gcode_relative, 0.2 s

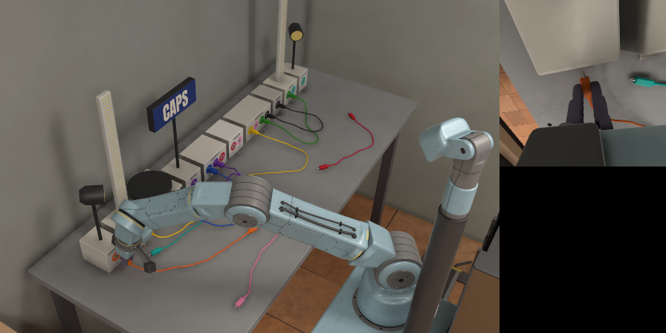R 694 290 49, 25 1 -97, 2 -100 -1, 12. Base. Camera -172 1022 1286, 42 -65 -64, -84 -55 1

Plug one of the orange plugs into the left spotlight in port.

G91 G1 X1.4 Y-0.2 Z0.0 A0.0 B0.0 C0.0 S0.0
